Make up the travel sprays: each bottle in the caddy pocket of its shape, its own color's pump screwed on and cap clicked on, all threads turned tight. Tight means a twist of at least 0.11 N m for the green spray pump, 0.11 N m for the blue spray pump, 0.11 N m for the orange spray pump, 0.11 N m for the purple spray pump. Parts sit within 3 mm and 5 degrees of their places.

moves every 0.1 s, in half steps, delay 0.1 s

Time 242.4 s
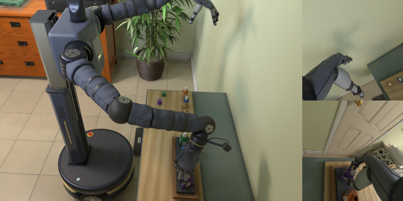C541 R538719387500600500449499414033t515523624i524571625m506570625r490541565l478539558e472650406 L565632544500600500400500503096t515512623i521394624m504394625r487393622l472396602e507631601

R498500502500418500500
R498500500500418500500e432486462
R500500500502420500500
R500498500502420500500
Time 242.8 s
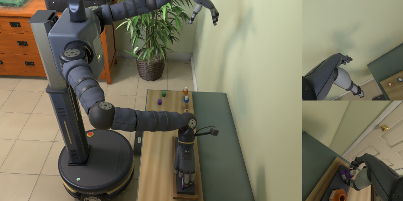C541 R538719387500600499510500400033t515523624i524571625m506570625r490540566l478539559e458647397 L565632544500600500400500503096t515512623i521394624m504394625r487393622l472396602e507631601

R498498500500418500500
R498500500500418498500
R500500500500418498500
R500500498500420500500
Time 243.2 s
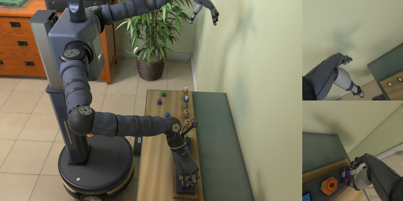C541 R538719388500600499566500425033t515523624i524571625m506570625r490540566l478539559e443648392 L565632544500600500400500503096t515512623i521394624m504394625r487393622l472396602e507631601

R500500500502422502500
R500500498502428500500
R500500498500436498500
R500500498500440500500
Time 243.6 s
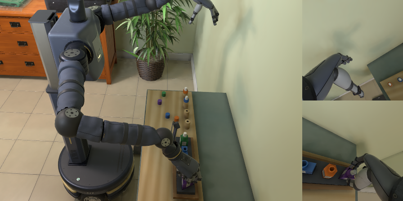C541 R538719388500600500596500473033t515523624i524571625m506570625r490540566l478539559e437648391 L565632544500600500400500503096t515512623i521394624m504394625r487393622l472396602e507631601

R500500498500440500500
R500500498500440500500e516498500
R500498500500444500500t500504500i500495500m500495500
R502498502500452500500
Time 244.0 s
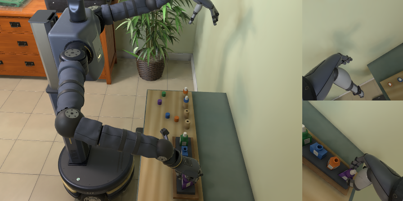C541 R538719387500600500598501518033t515523624i524571625m506570625r490540566l478539559e440648392 L565632544500600500400500503096t515512623i521394624m504394625r487393622l472396602e507631601

R500500502500466500500i500494500m500495500
R500500502500484500500t500503500i500496500m500497500
R498500500500496500500t500503500
Rt500501500m500499500
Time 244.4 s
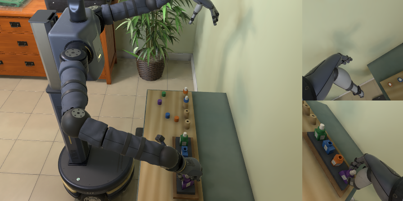C541 R538719387500600500593500537024t515527624i524565626m506565625r490540566l478539559e443649392 L565632544500600500400500503096t515512623i521394624m504394625r487393622l472396602e507631601

Rt501508498i499495498m500496498r500500499l501500499
Rt502518495i498490497m499491496r500500497l501500497
R500500500500506500500t502520494i498489497m499490496
R500500500500520500500r500500497
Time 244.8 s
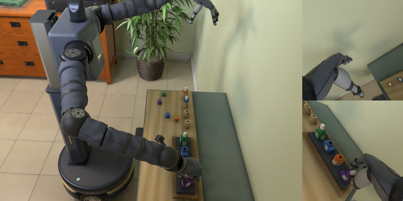C541 R538719387500600500593500537020t515529624i523563625m506563624r490540564l479539558e442649392 L565632544500600500400500503096t515512623i521394624m504394625r487393622l472396602e507631601

R498498500500536500500t502517495r500500497l500500498
R498498500500550500500t502515495i499491497m500492497l500500498
R498500500500558500500t502514496i499492498m500493498r500500497l500501498
R500500502500560500500t501512497i499493498m500494498r500500497l501501498
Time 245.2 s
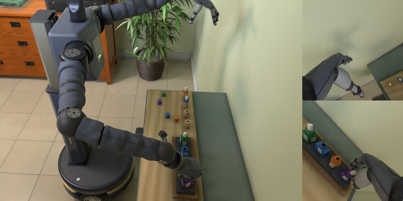C541 R538719387500600500600500507019t515529624i524563625m506563625r490540561l479539555e438648391 L565632544500600500400500503096t515512623i521394624m504394625r487393622l472396602e507631601

R500500502500560500500t501511497i499494498m500495498l500501498
R500500502500560500500t501509498m500495499r500501498l500501498
R500500500500568500500t502508498i499495499m500496499r500501498l500501498
R500500500500576500500t502509498e531494503
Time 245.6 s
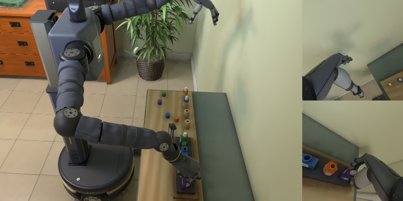C541 R538719388500600500593500462020t514528624i524563625m506564625r490540558l479541552e439648391 L565632544500600500400500503096t515512623i521394624m504394625r487393622l472396602e507631601

R500500500500582500500t503517495i499491497m500492496r500502499
R502500500500584500500t503523492i498487496m500489495
R502500502500584500500i498488496e567498518
R500500502500584500500t503524492i498487496m500488496r499501499
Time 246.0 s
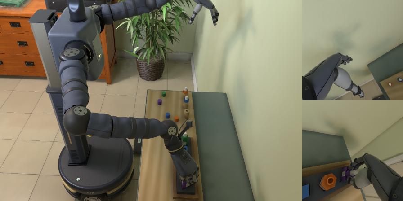C541 R538719387500600500554500416019t515529624i524562625m506563625r490542557l479541551e450647394 L565632544500600500400500503096t515512623i521394624m504394625r487393622l472396602e507630601

R500500502500586500500
R500502502500586502500t503523492e575500533
R500502502500584502500t503521493i497489496m499489496
R500502502500584502500t502519494i497490497m499491496
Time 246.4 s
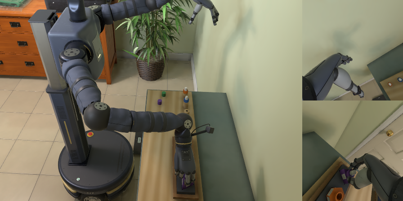C541 R538719387500600500492500400019t514529624i525562625m507563625r490543556l478541551e465648401 L565632544500600500400500503096t515512623i521394624m504394625r487393622l472396602e507631601

R500502502500584500500t503517495i498491497
R500502502500584500500t505516495m500491496
R500502500502578500500t507515496i498492497
R500502502502568500500i498492498
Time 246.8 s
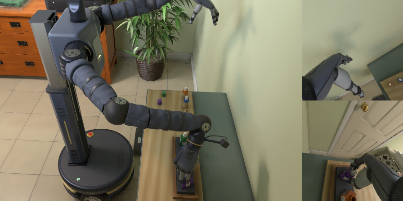C541 R538719387500600499434500425019t510529623i525562625m507565625r490543556l478541551e479652411 L565632544500600500400500503096t515512623i521394624m504394625r487393622l472396602e507631601

R500502502500552500500t509517495m499489496e542510540
R500502502500534500500t508519494m499487495
R500502502502520500500
R500502502502512500500t508517496m499489496
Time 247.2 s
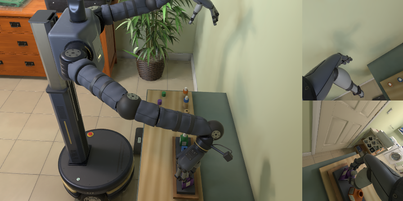C541 R538719387500600499412500452019t512529623i524561625m507565625r490543556l478541551e485654418 L565632544500600500400500503096t515512623i521394624m504394625r487393622l472396602e507631601

R500502502500508500500t504507498i499497499m499495498
R500502502500506500500t500499500i500501500m500501500
R500500502t500498500i500502500m500502500
Rt501497500i500503500m500503500
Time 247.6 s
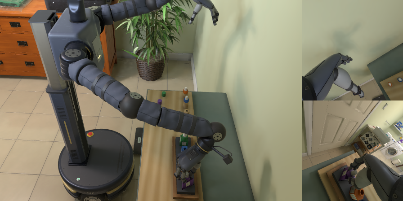C541 R538719388499600499410499457021t511528623i525562625m507566626r490543556l478541551e486654419 L565632544500600500400500503096t515512623i521394624m504394625r487393622l472396602e507631601

Rt501496500i500504500m500503500
Rt502495500i500509500m500505500r500498502l500499502
R500500498500502500500t502497501i499509500m500503500r500499504l500499503
Rt502499501i499505500
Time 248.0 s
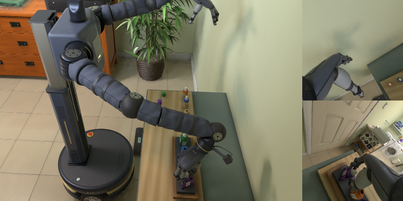C541 R538719388500600500410500457031t512523624i525569625m507571626r490541557l478541552e486654419 L565632544500600500400500503096t515512623i521394624m504394625r487393622l472396602e507631601

R500498500t502500501i499501500r500499506l501499505
Ri500499500
Rt501500500r500499505l501499504
R500494500r500500502l500500502
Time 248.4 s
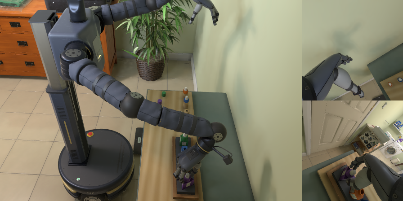C541 R538719388500600500409499458034t514523625i524571625m506571626r490540564l479540558e487654419 L565632544500600500400500503096t515512623i521394624m504394625r487393622l472396602e507631601

R500480500r500500502
R501464504500496500500l500500501
R500446520500486500500
R503440540500470500500t500498500i500502500m500502500
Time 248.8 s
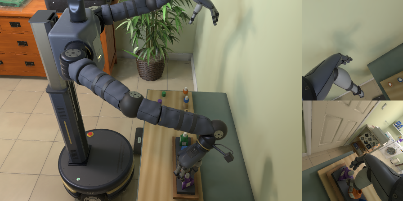C541 R538713388500600500410500455034t515523625i524571625m506571626r490540566l478539559e484650416 L565632544500600500400500503096t515512623i521394624m504394625r487393622l472396602e507631601

R507464568500450500500
R509490590500434500500e474478477 Le500498500
R510502600500426500500e484480485
R510504604500424500500
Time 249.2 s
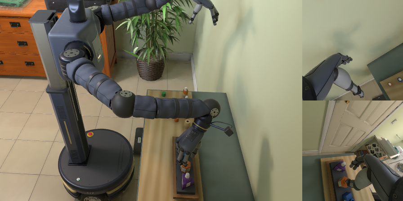C541 R540707404500600499436500423037t514521625i524573625m507573626r490540566l478539560e479645411 L565632544500600500400500503096t515512623i521394624m504394625r487393622l472396602e507630601

R510504604502426500500
R512504604502426502500
R512504604500424502500
R510506604500424500500e510488510
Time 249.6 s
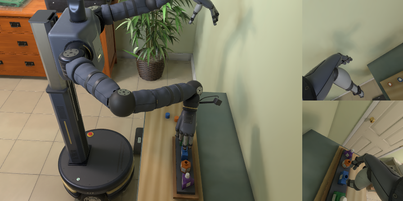C541 R543708427500600500489500401037t514521625i524573625m507573626r490540566l478539560e479644411 L565632544500600500400500503096t515512623i521394624m504394625r487393622l472396602e507631601

R510506604500424500500
R512504602500424500500
R512504602502426500500
R510504602502426500500e513496513
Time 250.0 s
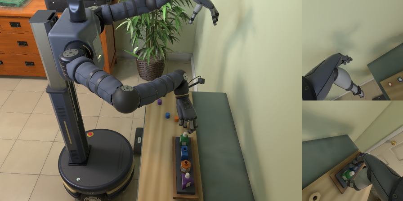C541 R545709450500600499546499411037t514521625i524573625m507573626r490540566l478539560e482642414 L565632544500600500400500503096t515512623i521394624m504394625r487393622l472396602e507631601

R510504602500424500500e516492517
R512504602500424500500e516496517
R512504602502426500500e516502517
R510506602502426500500e519500522
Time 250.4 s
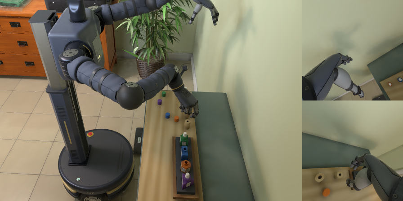C541 R547710473500600499587499451037t514521625i524573625m507573626r490540566l478539560e486642419 L565632544500600500400500503096t515512623i521394624m504394625r487393622l472396602e507630601

R510506602500424500500e520498524 Le502506498
R512504600500426500500e520498524
R513506595502430500500e520502526
R512508585502436500500
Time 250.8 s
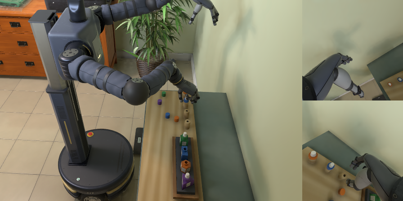C541 R549711496500600499600500507037t515521625i524573625m507573626r490540566l478539560e491641425 L565632544500600500400500503096t515512623i521394624m504394625r487393622l472396602e507631600

R509512561502454500500
R506514536502474502500
R503510514502490502500
R500504502502498500500
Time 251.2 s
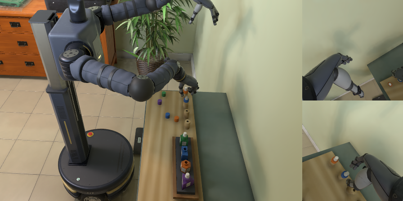C541 R551714508500600500593500537037t515521625i524573625m507573626r490540566l478539560e494643429 L565632544500600500400500503096t515512623i521394624m504394625r487393622l472396602e507631600

hold
hold
R500512500
R502526500
